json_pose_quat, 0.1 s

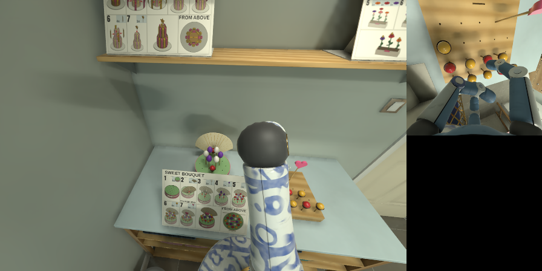R 493 -156 997, 10 -33 -94, -55 -80 22, 48, tips 0 28 103, 30 17 146, -29 17 147. Base. Camera 25 161 1629, 76 10 -64, 12 -99 0
{"arm": {"position": [0.493, -0.156, 0.997], "rotation": [0.146, 0.945, -0.276, 0.098], "gripper": 0.048, "thumb": [0.000, 0.028, 0.103], "index": [0.030, 0.017, 0.146], "middle": [-0.029, 0.017, 0.147]}, "base": [0.000, 0.000, 0.000]}

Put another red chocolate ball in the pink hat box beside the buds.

{"arm": {"position": [0.490, -0.190, 0.987], "rotation": [0.140, 0.922, -0.345, 0.105], "thumb": [0.000, 0.029, 0.103]}}
